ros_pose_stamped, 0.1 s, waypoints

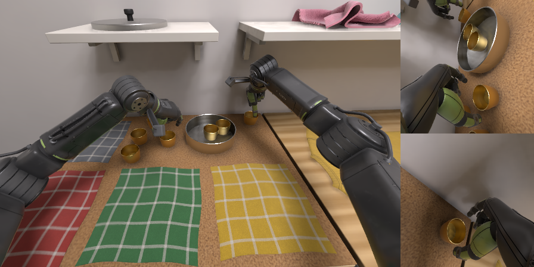R 715 -257 870, -2 -21 -98, 100 -9 0, 48, tips 15 4 124, 15 90 125, 6 44 74, -10 40 66, -22 39 59. L 589 88 875, 35 24 -91, -57 82 0, 50, tips 15 -2 124, 16 -91 126, 6 -43 74, -10 -40 66, -21 -39 60. Base. Head -3 38. Camera 110 -5 1222, 79 -4 -62, -5 -100 0
right_pose: {position: {x: 0.7149, y: -0.2573, z: 0.8702}, orientation: {x: 0.734, y: 0.671, z: -0.078, w: 0.071}}
right_gripper: {position: 0.0485}
right_thumb: {thumb_x: 0.0150, thumb_y: 0.0037, thumb_z: 0.1243}
right_index: {index_x: 0.0153, index_y: 0.0905, index_z: 0.1253}
right_middle: {middle_x: 0.0063, middle_y: 0.0438, middle_z: 0.0740}
right_ring: {ring_x: -0.0097, ring_y: 0.0401, ring_z: 0.0657}
right_little: {little_x: -0.0215, little_y: 0.0387, little_z: 0.0591}
left_pose: {position: {x: 0.5888, y: 0.0875, z: 0.8747}, orientation: {x: -0.294, y: 0.931, z: 0.063, w: 0.207}}
left_gripper: {position: 0.0501}
left_thumb: {thumb_x: 0.0153, thumb_y: -0.0022, thumb_z: 0.1241}
left_index: {index_x: 0.0156, index_y: -0.0912, index_z: 0.1258}
left_middle: {middle_x: 0.0058, middle_y: -0.0434, middle_z: 0.0744}
left_ring: {ring_x: -0.0098, ring_y: -0.0404, ring_z: 0.0665}
left_little: {little_x: -0.0214, little_y: -0.0391, little_z: 0.0599}
base: {forward: 0.0000, left: 0.0000, turn_left: 0.000}
head: {pan: -0.052, tilt: 0.663}

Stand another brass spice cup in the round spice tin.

right_pose: {position: {x: 0.7150, y: -0.2566, z: 0.8705}, orientation: {x: 0.731, y: 0.674, z: -0.077, w: 0.072}}
right_gripper: {position: 0.0483}
right_thumb: {thumb_x: 0.0151, thumb_y: 0.0033, thumb_z: 0.1243}
right_index: {index_x: 0.0154, index_y: 0.0907, index_z: 0.1253}
right_middle: {middle_x: 0.0063, middle_y: 0.0438, middle_z: 0.0742}
right_ring: {ring_x: -0.0098, ring_y: 0.0405, ring_z: 0.0649}
right_little: {little_x: -0.0213, little_y: 0.0388, little_z: 0.0592}
left_pose: {position: {x: 0.5868, y: 0.0883, z: 0.8560}, orientation: {x: -0.294, y: 0.931, z: 0.063, w: 0.207}}
left_gripper: {position: 0.0492}
left_thumb: {thumb_x: 0.0153, thumb_y: -0.0022, thumb_z: 0.1248}
left_index: {index_x: 0.0156, index_y: -0.0914, index_z: 0.1258}
left_middle: {middle_x: 0.0058, middle_y: -0.0432, middle_z: 0.0739}
left_ring: {ring_x: -0.0100, ring_y: -0.0398, ring_z: 0.0662}
left_little: {little_x: -0.0211, little_y: -0.0390, little_z: 0.0591}
base: {forward: -0.0002, left: 0.0002, turn_left: 0.000}
head: {pan: -0.051, tilt: 0.671}
